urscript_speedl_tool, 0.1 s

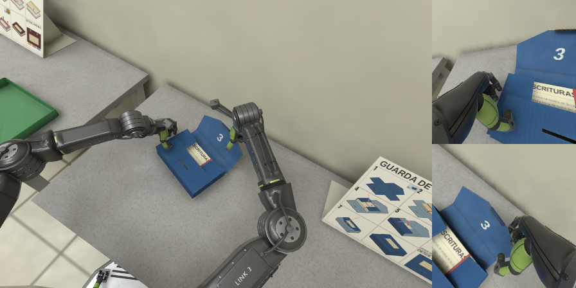R 153 648 429, -15 96 -24, 48 29 83, 28, tips 16 17 106, 16 78 108, 6 44 74, -10 40 66, -21 39 60. L -65 713 466, 38 91 -16, -21 -8 -97, 28, tips 17 -17 107, 16 -77 107, 6 -44 75, -10 -40 66, -21 -39 60. Base. Camera 751, 12 83 54, 99 -14 0

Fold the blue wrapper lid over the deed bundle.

speedl(in_tool([0.002, -0.028, -0.010, 0.06, -0.01, 0.02]), a=5) # right
rq_move(181) # right
set_thumb([0.000, 0.000, 0.000]) # right
set_index([0.000, 0.000, 0.000]) # right
set_middle([0.000, 0.000, 0.000]) # right
set_ring([0.000, 0.000, 0.000]) # right
set_little([0.000, 0.000, 0.000]) # right
speedl(in_tool([0.000, 0.000, 0.000, 0.00, 0.00, 0.00]), a=5) # left
rq_move(178) # left
set_thumb([0.000, 0.000, 0.000]) # left
set_index([0.000, 0.000, 0.000]) # left
set_middle([0.000, 0.000, 0.000]) # left
set_ring([0.000, 0.000, 0.000]) # left
set_little([0.000, 0.000, 0.000]) # left
set_base([0.000, 0.000, 0.00])
